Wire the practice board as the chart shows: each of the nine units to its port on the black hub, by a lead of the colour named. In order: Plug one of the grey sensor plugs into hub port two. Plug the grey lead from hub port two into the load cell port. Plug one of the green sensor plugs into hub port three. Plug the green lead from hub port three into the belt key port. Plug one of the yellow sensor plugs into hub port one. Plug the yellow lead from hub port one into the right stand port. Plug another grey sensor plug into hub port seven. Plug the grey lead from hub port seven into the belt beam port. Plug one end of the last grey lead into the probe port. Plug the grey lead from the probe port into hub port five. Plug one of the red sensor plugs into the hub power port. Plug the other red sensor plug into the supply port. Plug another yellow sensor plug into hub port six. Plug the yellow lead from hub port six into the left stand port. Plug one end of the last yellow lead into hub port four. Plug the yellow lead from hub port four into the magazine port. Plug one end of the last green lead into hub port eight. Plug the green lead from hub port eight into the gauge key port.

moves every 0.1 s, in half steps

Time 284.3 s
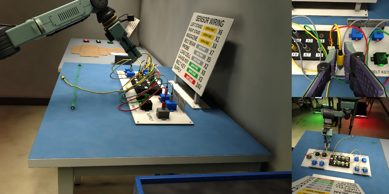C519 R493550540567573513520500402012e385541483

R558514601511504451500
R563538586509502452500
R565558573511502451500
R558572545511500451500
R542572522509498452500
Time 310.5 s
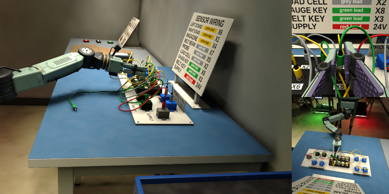C519 R500570556597518519519500402012e386573474

hold
hold
hold
hold
hold
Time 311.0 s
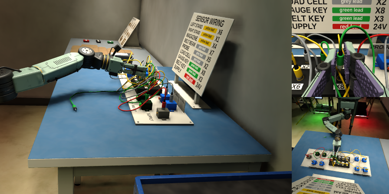C519 R500570556596519519519500402012e386573474

hold
R495512507
R492524512
R495528510e501516502
R498524504e499508498
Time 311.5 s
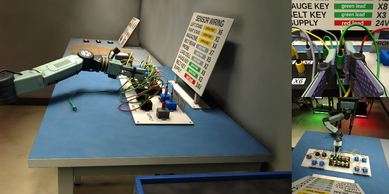C519 R499574558597518518519500402012e386576475

Re497508497
R499504498
R494500484501500502500
R491500471
R496498464
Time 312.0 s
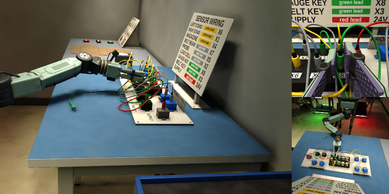C519 R498576555596519519519501402012e384577472

R504500465e482496482
R506502476e490494488
R503500495e497498497
R502500517e512498508
R502496533
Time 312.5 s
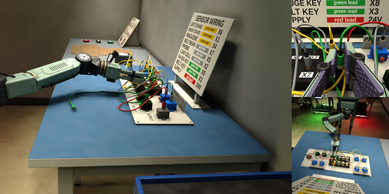C519 R498576551596519519519501402012e382576471

R506502532
R510500523
R506504510
R501510504
R500514500
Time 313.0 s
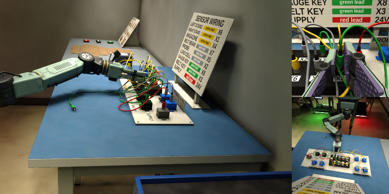C519 R500577556596519519519500402012e386578474

R500518500
R501522502
R501526502
R501526502
hold
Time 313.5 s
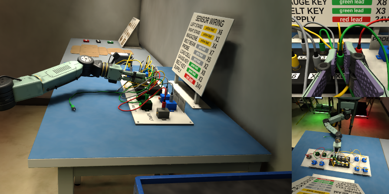C519 R500579556597517519519500402012e385581474

hold
hold
hold
R501506502
R501498502e501484502
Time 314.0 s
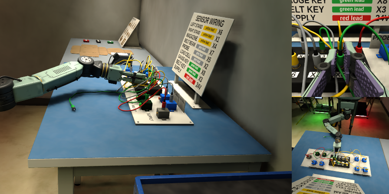C519 R500579556597518519519500402012e385581474

R501496502e501486502
Re501494502
hold
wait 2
R500500500500500500500
hold
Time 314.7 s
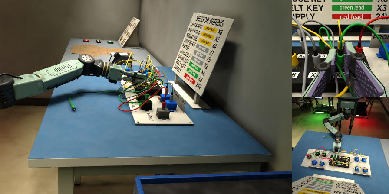C519 R500579556596520518519500402012e386579474

hold
hold
R500500500500500500510
R500500500500500500508
hold
hold
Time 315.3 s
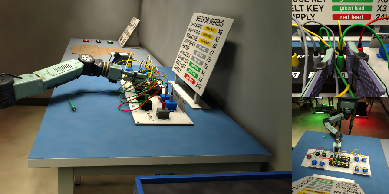C519 R500579556596520518519500402020e386579474

R499500498
R489496496500498500500
R476492494500494503500
R462486490498486510500
R450478485494476518500
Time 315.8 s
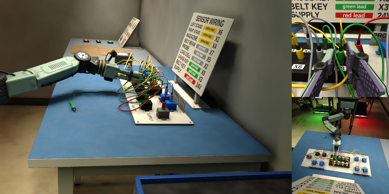C519 R495577555595523523524500403020e382576470

R444470485491470523500e443386459
R442464484489468528500
R446462486489470528500e440382483
R450460482488470523500e450416491
R452456481487468522500e464454492
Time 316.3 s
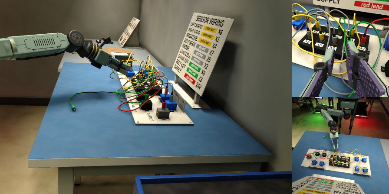C519 R479567550576547545551500414020e367548463

R451460474484468524500e482492492
R446468459481462527500e492512491
R443478443477458528500e500518494
R444488432475456527500e508512501
R447496427471454525500
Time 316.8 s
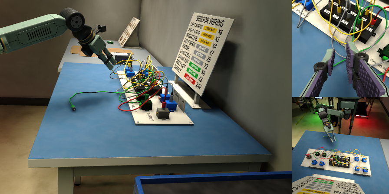C519 R465561536544571554578500437020e364549461

R454502426469456522500
R456506424467456520500
R457510423466456519500
R459514422463456516500
R457516423464458513500
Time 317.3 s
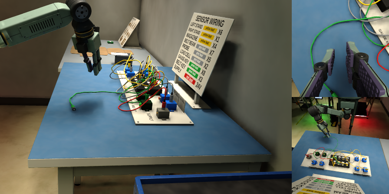C519 R453563516512591540596500472020e367544464

R457518423462458509500
R459522425463458506500
R460530426461456504500
R460540432459456501500
R467548447461458497500
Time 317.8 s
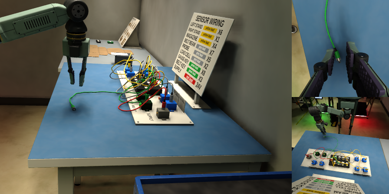C519 R442571498500600509599499511020e363541463

R480556467462458496500
R491554489465460493500
R496542501472468492500
R497526503481478493500
R500512500492488497500
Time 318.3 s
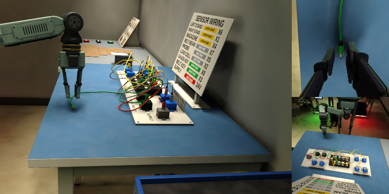C519 R440582495506599485592500538020e359542461

hold
R500500500
hold
hold
R500514500498502501500
R501528502
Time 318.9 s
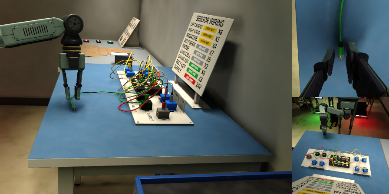C519 R440584495506599484592501539020e360542461

R501534502500502500500
R500532500
R500524500
R500516500
R500508500
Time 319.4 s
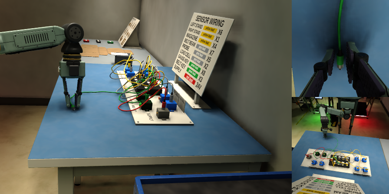C519 R440591496506599484592500539020e360545460

hold
hold
R500500500500500500480
hold
hold
hold
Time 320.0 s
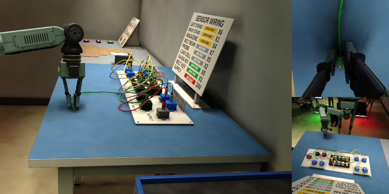C519 R440591496506599484592500539012e360546460

hold
hold
hold
hold
R500494500500502500500
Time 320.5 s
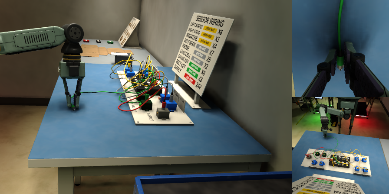C519 R440591496506599484592500539012e360546460

R500482500
R500468500504510502500
R502456499511522504500
R508446501517534504500
R518436506520542504500
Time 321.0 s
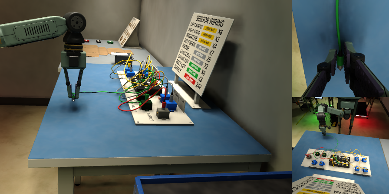C519 R441579496502600493598500520012e361542462

R530434514521546503500
R540442519521546503500
R549448524521548500500
R553452525523548496500
R555458527523546493500
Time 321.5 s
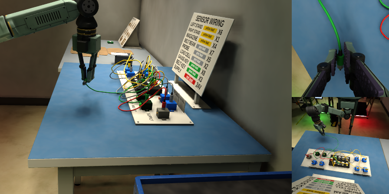C519 R453565501503599513597501476012e370538470

R556458528523546490500
R555462530523546490500
R555462530524544488500
R557466530525544483500
R557468530526542481500
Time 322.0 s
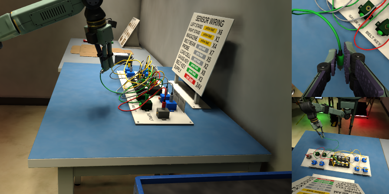C519 R468555509522593530579501439012e375537475

R557472530524540476500
R559476531525540473500
R561484532526536469500
R563492530525534465500
R563510527524532463500
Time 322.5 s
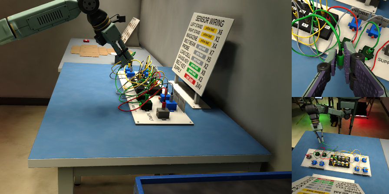C519 R485550517556575536554501416012e372540471

R559528526523530462500e474534464
R554548520522528458500e469536461
R544562515519528455500e467534462
R532562512516524457500
R518550511513518463500
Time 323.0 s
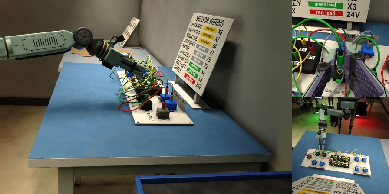C519 R497563521586542528531500405012e366548462

R512542511509516468500e500562482
R509536511509514471500e514612483
R511528506509514471500e522642492
R507518502504512478500e516608500
hold
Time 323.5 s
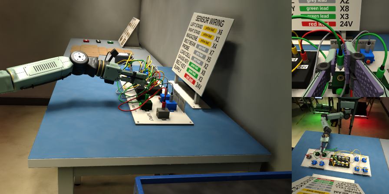C519 R500570523596520520520500402012e368572459

R501502502500502497500
R500498500
hold
hold
hold
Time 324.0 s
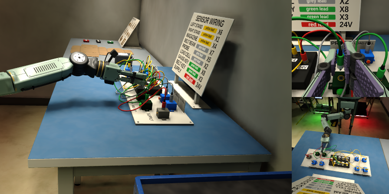C519 R500570523596519519519500402012e368574459

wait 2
R502510499
R500520497499502498500
R500526500
R500524500
R500520500
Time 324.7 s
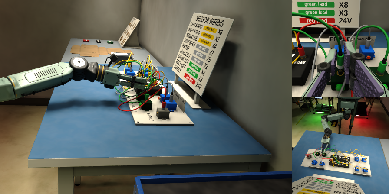C519 R500575523597518518519500402012e368579460

R500518500
R500516500
R500518500e500502500
R500524500e500502500
R501526502501500504500e497510500
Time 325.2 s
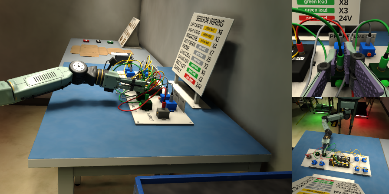C519 R500577523597517518519499402012e368582459

R503526500e501504502
Re499498498
hold
hold
hold
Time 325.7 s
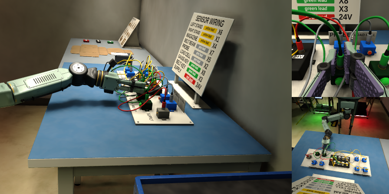C519 R500579523597517519519500402012e368583460

R501514502
R501506502
R501498502500500503500
R501496502
hold
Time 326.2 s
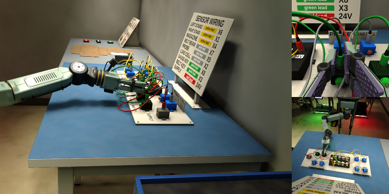C519 R500579523597518518519500402012e368582459

hold
R500496500500500500510
R500496500500500500508
hold
hold
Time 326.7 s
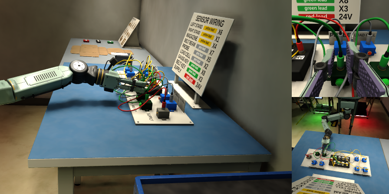C519 R500578523596519518519500402020e368581460

R493500498
R479496497500500503500
R462488493498500510500
R447480488496500517500
R433466484495500525500e451388476
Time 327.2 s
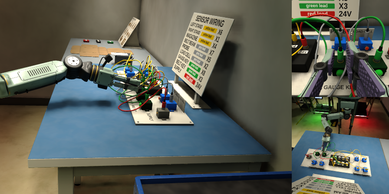C519 R492575521595525518519500402020e363574456

R425454483493500532500
R419444483493500535500
R418442484493500538500
R418444484493500538534e456422507
R413446485493498538500e469458503
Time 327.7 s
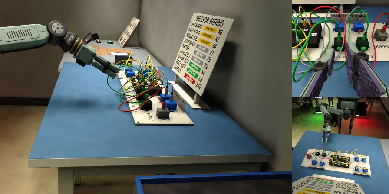C519 R471562517583554515518500402020e348544455

R419456485493498538500e478468505
R430466486493500538500e498476510
R447478490493500535500e513488510
R462486493495498528500e513488510
R478490496496500517500e507486508
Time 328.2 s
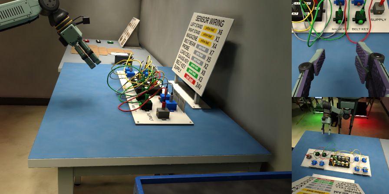C519 R454554514563577512519500402054e347539457

R489494499498500507500e502490506
hold
hold
hold
hold
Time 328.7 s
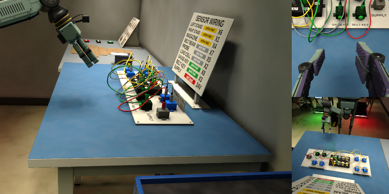C519 R452553514561579511519500402054e347538457

hold
hold
hold
hold
hold
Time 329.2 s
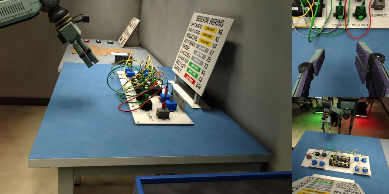C519 R452553514561579511519500402054e347538457

done
